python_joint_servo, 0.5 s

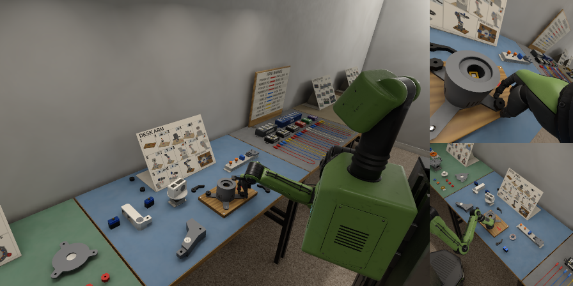R joints -1 34 116 -99 69, 423 -395 41, 0 0 -100, 44 -90 0, 5, tips 0 32 125, 30 60 125, 6 45 69, -10 42 61. Torso joints 700. Base. Camera 156 584 826, 36 -81 -46, -90 -43 6
arm.servo_j([-0.020, 0.601, 2.020, -1.735, 1.210])
arm.gripper.move(0.005)
arm.move_thumb(0.000, 0.032, 0.125)
arm.move_index(0.030, 0.060, 0.125)
arm.move_middle(0.006, 0.045, 0.069)
arm.move_ring(-0.010, 0.042, 0.061)
torso.move(0.700)
base.move(0.000, 0.000, 0.000)

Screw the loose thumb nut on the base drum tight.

arm.gripper.move(0.000)
arm.move_thumb(0.014, 0.042, 0.122)
arm.move_index(0.022, 0.049, 0.122)
arm.move_middle(0.006, 0.045, 0.068)
